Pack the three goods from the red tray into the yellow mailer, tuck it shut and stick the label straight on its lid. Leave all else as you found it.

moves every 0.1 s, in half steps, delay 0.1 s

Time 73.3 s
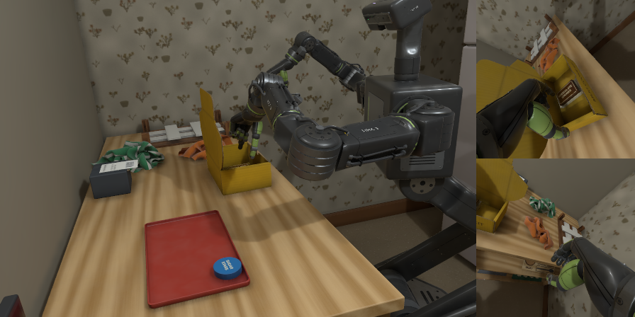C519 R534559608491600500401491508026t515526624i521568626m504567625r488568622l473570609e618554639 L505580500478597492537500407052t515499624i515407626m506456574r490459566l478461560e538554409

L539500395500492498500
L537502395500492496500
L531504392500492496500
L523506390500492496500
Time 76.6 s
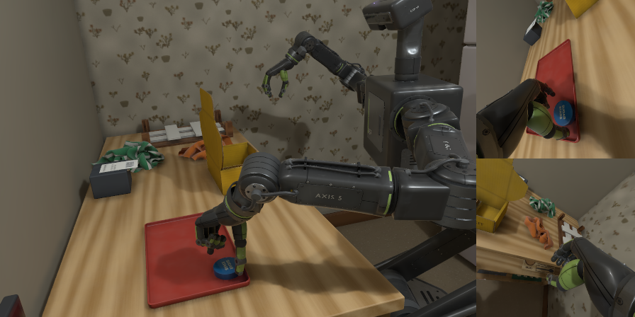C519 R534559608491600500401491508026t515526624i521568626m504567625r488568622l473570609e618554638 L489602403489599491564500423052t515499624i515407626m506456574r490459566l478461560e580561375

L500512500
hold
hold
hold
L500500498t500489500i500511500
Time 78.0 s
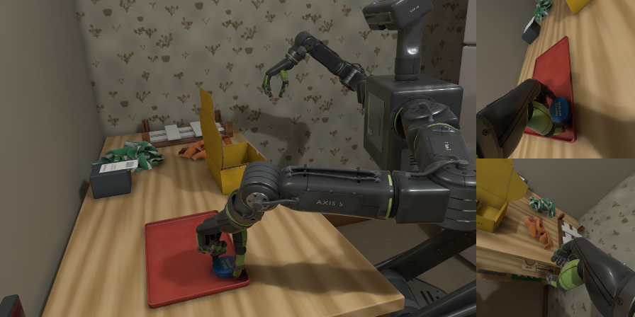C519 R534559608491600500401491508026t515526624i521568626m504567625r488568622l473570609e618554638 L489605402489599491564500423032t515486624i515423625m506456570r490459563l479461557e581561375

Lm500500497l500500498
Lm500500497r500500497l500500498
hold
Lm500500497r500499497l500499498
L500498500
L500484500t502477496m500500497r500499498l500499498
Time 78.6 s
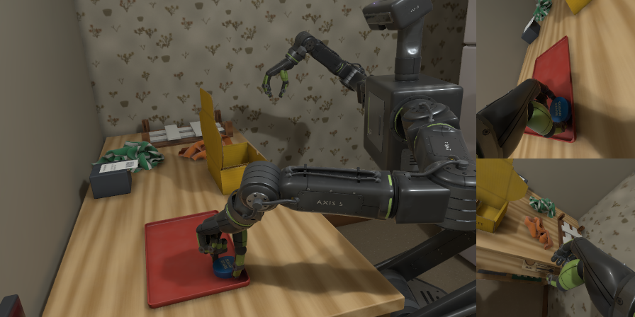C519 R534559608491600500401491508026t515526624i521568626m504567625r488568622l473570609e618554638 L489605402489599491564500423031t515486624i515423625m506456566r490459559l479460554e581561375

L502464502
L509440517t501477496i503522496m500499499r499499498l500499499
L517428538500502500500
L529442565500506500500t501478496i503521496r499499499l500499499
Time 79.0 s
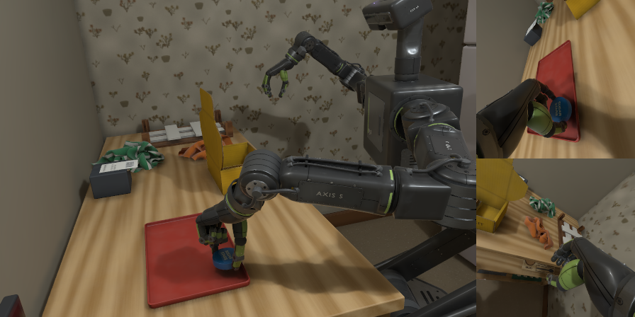C519 R534559608491600500401491508026t515526624i521568626m504567625r488568622l473570609e618554638 L490596405489599491564500423032t515486624i515423625m506455563r490458556l478459552e581560375

L539468586500510500500i502521496
L544482596500510498500r500499500
L544484598502510498500
L542482596502510500500
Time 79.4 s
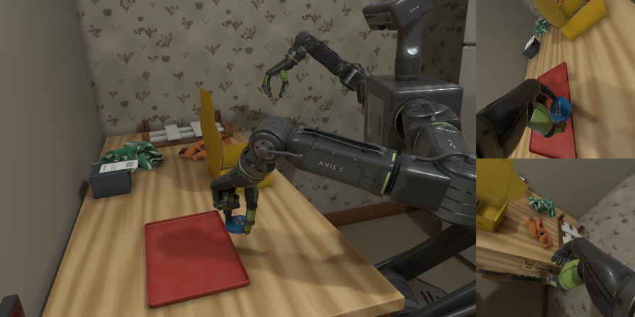C519 R534559608491600500401491508026t515526624i521568626m504567625r488568622l473570609e618554639 L498589423488599491559500419032t514486624i515422625m506455563r490457556l478458551e581559375

L542482596502512500500e482494504
L544482596500512498500e473492508
L544484596500510498500e465494513
L540484598500510500500e456496518
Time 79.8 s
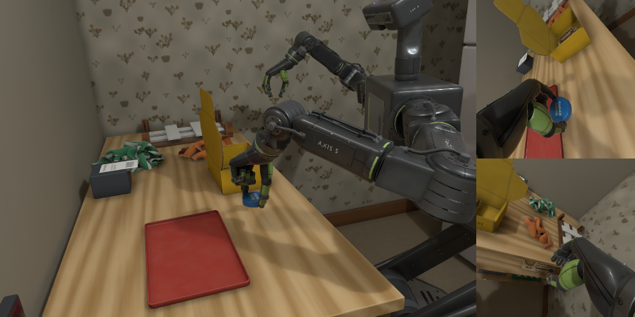C519 R534559608491600500401491508026t515526624i521568626m504567625r488568622l473570609e618554639 L508586443488599492552500415032t514486624i515422625m506455563r490457556l478458551e576558377

L534484599502510500500
L522486602502510500500
L509488605502508498500
L495492604502508498500
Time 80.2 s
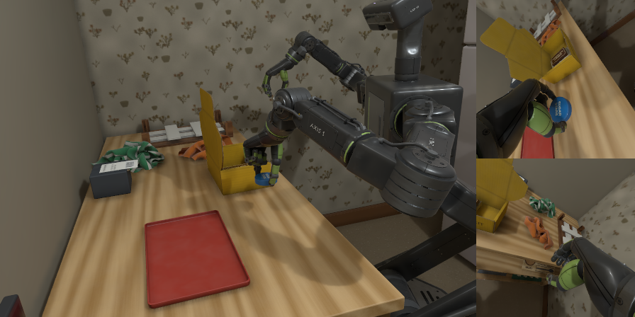C519 R534559608491600500401491508026t515526624i521568626m504567625r488568622l473570609e618554638 L514583465487599494546500411032t514486624i515422625m506455563r490457556l478458551e562557384

L483494603500510500500e416488571
L471496602500510500500
L466496599502508500500
L466496598502506500500
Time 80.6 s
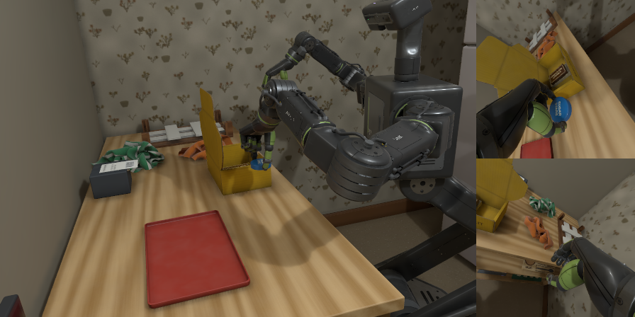C519 R534559608491600500401491508026t515526624i521568626m504567625r488568622l473570609e618554638 L509582487488599494540500408032t514486624i515422625m506455563r490457556l478458551e544556401

L464496597502506502500
L462498597502506502500
L460498595500506500500
L450500590500504500500e464488593
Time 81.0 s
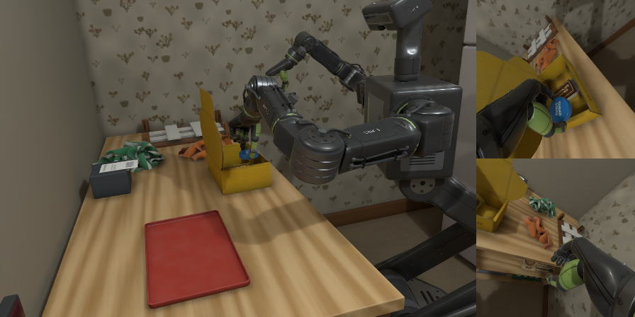C519 R534559608491600500401491508026t515526624i521568626m504567625r488568622l473570609e618554638 L503581506487599495536500407032t514486624i515422625m506455563r490457556l478458551e535555415

L443502578502502502500
L462502545
L487500513
hold
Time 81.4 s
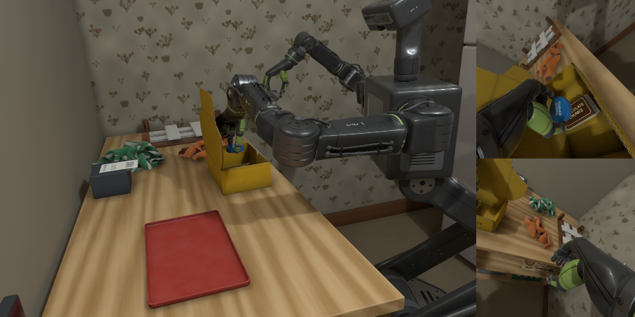C519 R534560609492600500401492508026t515526624i521568626m504567625r488568622l473570609e618554639 L493582523488599495534499406032t514486624i515422625m506455563r490457556l478458551e529553432

hold
L500498496
hold
L500498496
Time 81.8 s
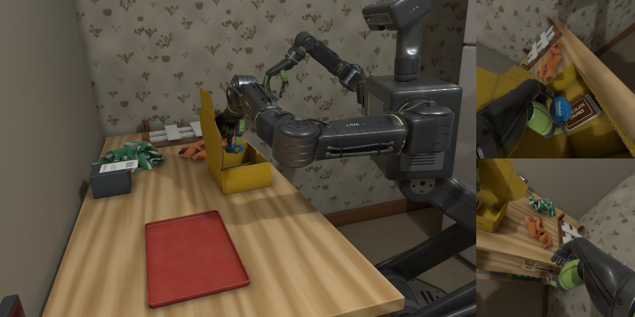C519 R534559608491600500401491508026t515526624i521568626m504567625r488568622l473570609e618554639 L493582523487599495535500406032t514486624i515422625m506455563r490457556l478458551e529554432

hold
hold
L502496496
hold
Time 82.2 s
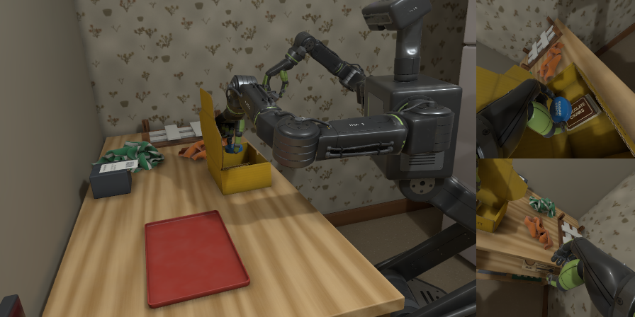C519 R534559608492600500401492508026t515526624i521568626m504567625r488568622l473570609e618554639 L492582522487599495535500406032t514486624i515422625m506455563r490457556l478458551e529554432

hold
L504520500
L508544501498502500500
L506558499
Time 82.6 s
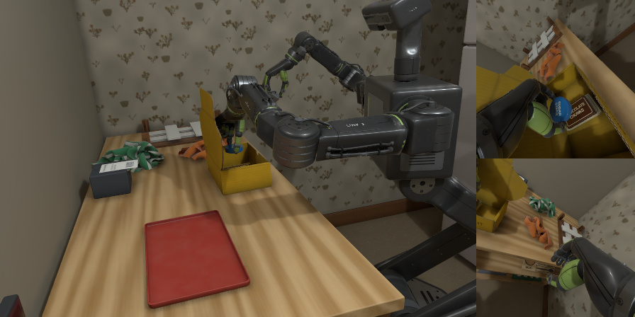C519 R534559608492600500401492508026t515526624i521568626m504567625r488568622l473570609e618554639 L493584522487599496535500406032t514486624i515422625m506455563r490457556l478458551e529554431

L502556498
L502546498
L502530498
L502512498
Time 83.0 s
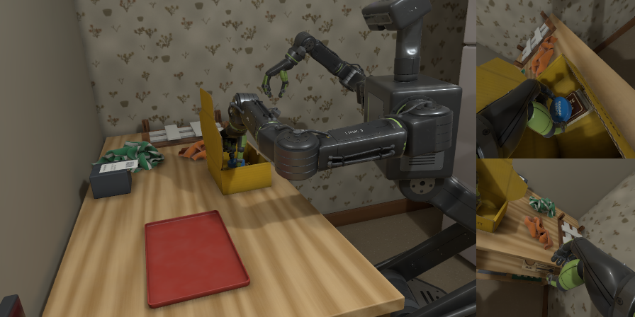C519 R534559608492600500401492508026t515526624i521568626m504567625r488568622l473570609e618554639 L493596522487599495534499406032t514486624i515422625m506455563r490457556l478458551e529562430

hold
hold
L500500498t501483498i501516497
Lt500494500i500506500
Lt500501500i500499500
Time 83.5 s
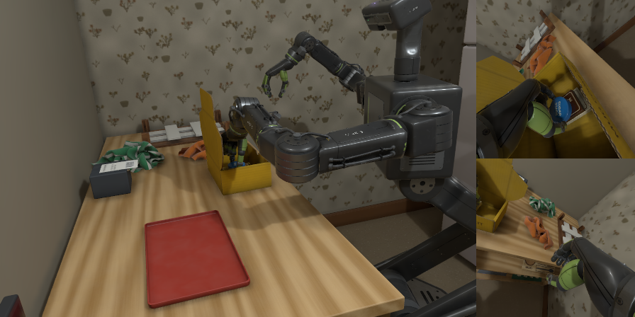C519 R534559608492600500401492508026t515526624i521568626m504567625r488568622l473570609e618554639 L493597522487599495534500406032t514486624i515422625m506455563r490457556l478458551e530562430

Lt500503500i500497500
Lt500505500i500495500
Lt501509500i501490500m500501505r500502503l500502504
Lt501507500i501492500m500500506r500503504l500501503
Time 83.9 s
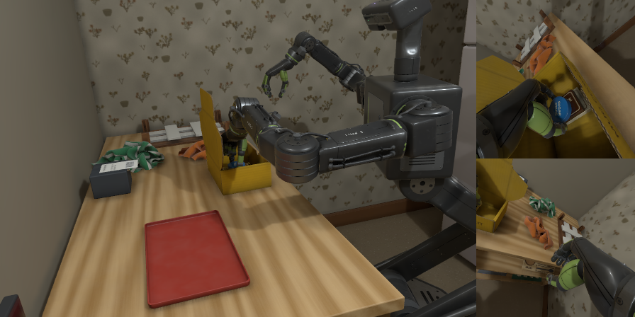C519 R534559608492600500401492508026t515526624i521568626m504567625r488568622l473570609e618554639 L493598522487599495534499406041t514492624i515416626m506455564r490458557l478459552e530562430

Lt500503500m500500506r500500505l501502506
L502494498m500500506r500500503l501500503
L502480498t500499500m500501505r500500502l500500503
L500460498502498500500r500500502l500500502
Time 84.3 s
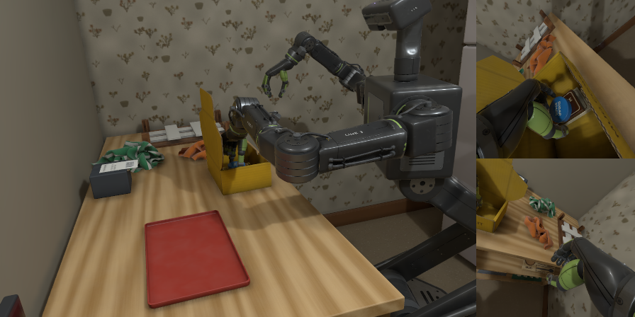C519 R534559608492600500401492508026t515526624i521568626m504567625r488568622l473570609e618554639 L493596522487599495534499406046t515495624i515411625m506456572r490459562l478460557e529561430

L500438500r500500502
L504426500m500500501r500500502e497456512
L519430512r500500502l501500501e499454512
Re502500500 L534444521
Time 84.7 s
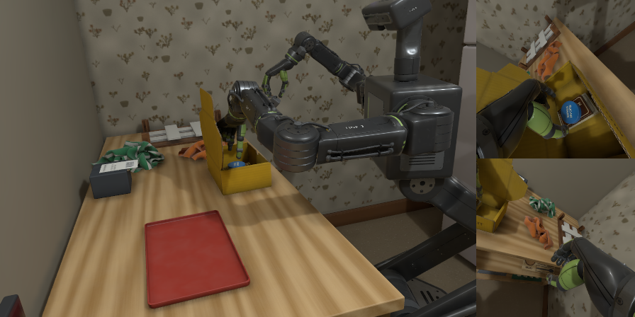C519 R534559608492600500401492508026t515526624i521568626m504567625r488568622l473570609e618554639 L494584523487599495535500406046t515495624i515411625m506456574r490459564l478460558e529556431

L527470516
L510486505r500501501l500501501
hold
hold
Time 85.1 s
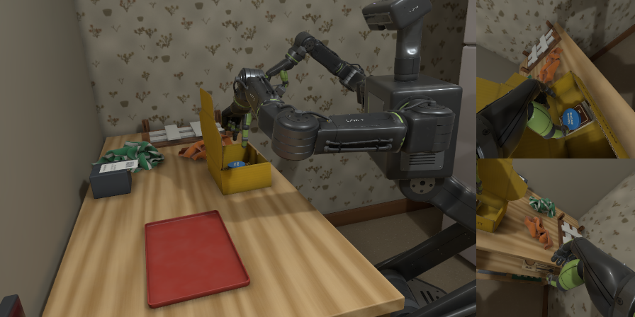C519 R534560608492600500401492508026t515526624i521568626m504567625r488568622l473570609e618554639 L498579526487599495535500406046t515495624i515411625m506456574r490460566l479461560e529550434

L502498498 B500499501
B498494508
B494485521
B491473536
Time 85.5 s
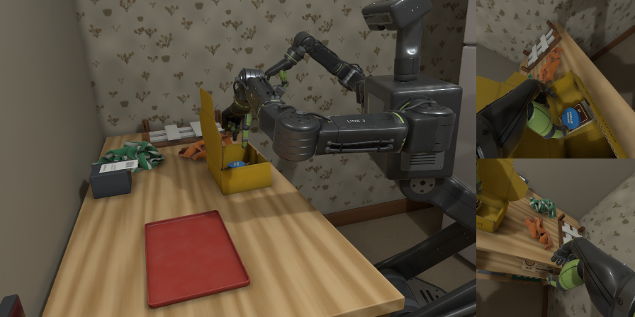C519 R532559608492600500400492505026t515526624i521568626m504567625r488568622l473570609e616554641 L498579524487599495537500407046t515495624i515411625m506456574r490460566l478461560e532550434

B488462550
B486454560
B484448568
B484445572
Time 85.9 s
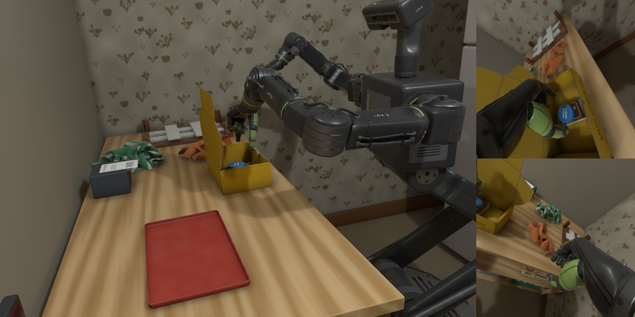C519 R523559611492600499401491488026t515526624i521568626m504567625r488568622l473570609e599554657 L504579522488599493552500415046t515495624i515411625m506456574r490460566l478461560e552550438

B484445574
B484447571
B485452564
B488459554
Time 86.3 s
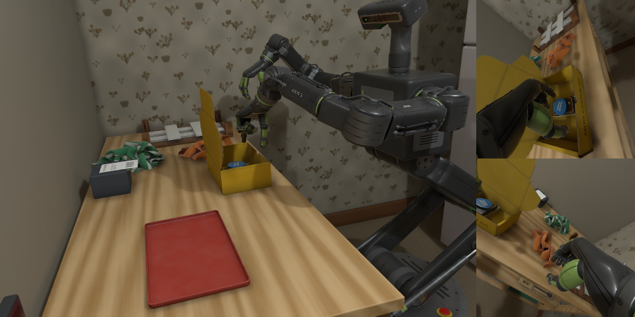C519 R511560611492600497405492470026t515526624i521568626m504567625r488568622l473570609e581554668 L509579520490599491568500426046t515495624i515411625m506456574r490460566l478461560e570550445

B490468543
B493479529
B497490513
hold
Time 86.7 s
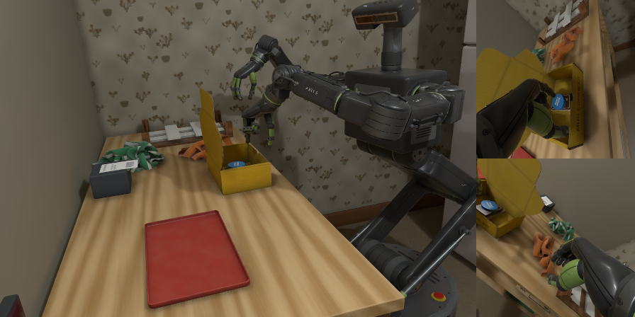C519 R505560610492600496409491459026t515526624i521568626m504567625r488568622l473570609e563554676 L513579520491599489576500434046t515495624i515411625m506456574r490460566l478461560e584551453

hold
hold
hold
hold
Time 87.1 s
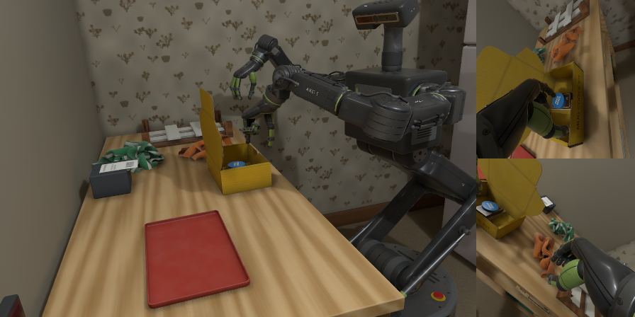C519 R504559609492600496409492459026t515526624i521568626m504567625r488568622l473570609e564554676 L512579519491599490575500434046t515495624i515411625m506456574r490460566l478461560e584550453

hold
hold
hold
Lt500501500i500499500m500500502r500500501
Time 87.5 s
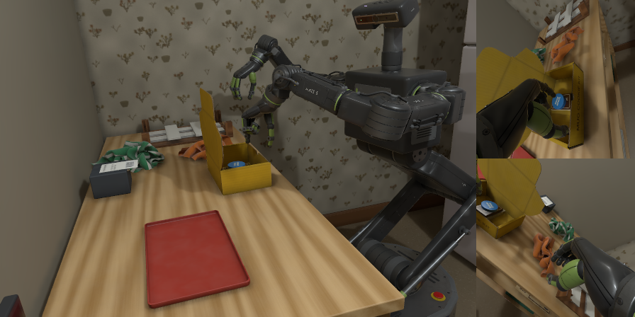C519 R504559609492600496409492459026t515526624i521568626m504567625r488568622l473570609e564554676 L512579519491599490575500434046t515495624i515411625m506456574r490460566l478461560e584550453

Lt500506501i501493501m499499517r500501509l501501503
Lt500512500i504487500m498480540r499493535l502502519
Lt500515499i505487499m498455546r496468552l498482543
Lt500511498i504491498m499446532r498435543l493447542
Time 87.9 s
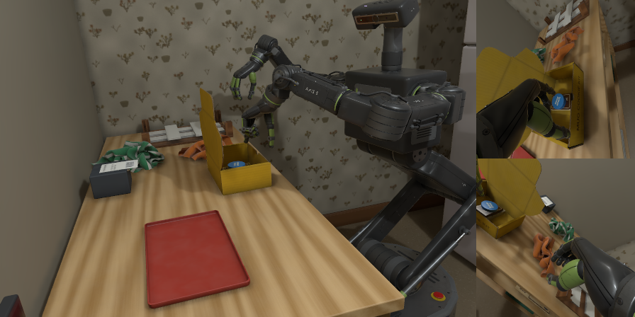C519 R504559609492600496409492459026t515526624i521568626m504567625r488568622l473570609e564554676 L512579519491599490575500434072t515506624i519398625m504439615r489454602l480463583e584550453

Lm500458512r499448522l490437522
Lm500477500r500467502l496456500
Lr500487498l499480493
R502498497 L503496499t500494501i500503501m500501499r500498498l501504501
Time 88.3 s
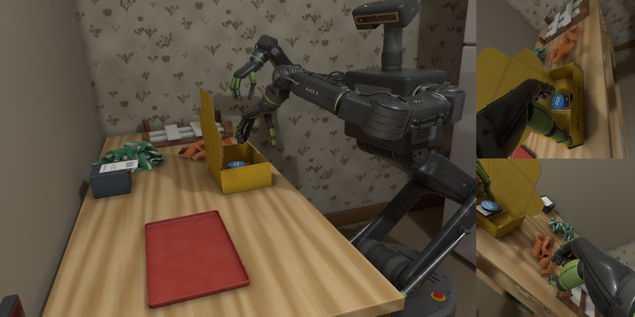C519 R504559609492600496409492459026t515526624i521568626m504567625r488568622l473570609e564554676 L512579519491599490575500434096t515512623i521394624m504395625r487397623l472400604e584550453

R504508464492502497500 L499476494507490504500t500484501i500512501m500512500r500509499l501524505
R509520422480504494500 L494450487515478510500t500485501m500513500l500505503
R511526397474506492500 L492436480521474512500t500488500i500511500m500512500r500512500l500507502
R511526392472506491500 L491434477523472513500t500488500i500511500m500512500r500512500l500512500
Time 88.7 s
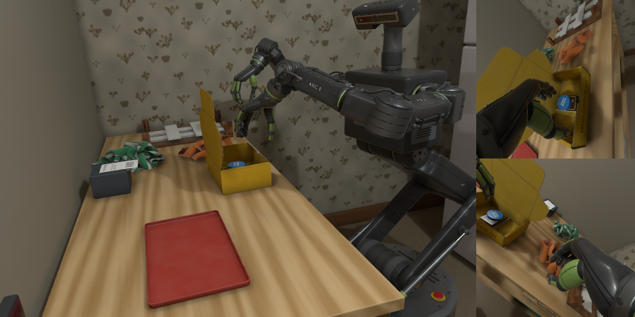C519 R505563598495599487408491462026t515526624i521568626m504567625r488568622l473570609e560555674 L511572518487599495582508443075t515497624i521406625m504407625r487406622l472411609e585549452

R511526392472506491500 L492434480523472513500t500487500i500512500m500512500r500512500l501514500
R512528395472506491500 L493434481523472513500t500488500i500511500m500512500r500512500l501510499
R512528395474506492500 L493434481522472514500t500490500i500511500m500512500r500512500l500504500
R512528395473506494500 L493432481522472514500t500491500i500512500m500512500r500512500l500505500e513480492
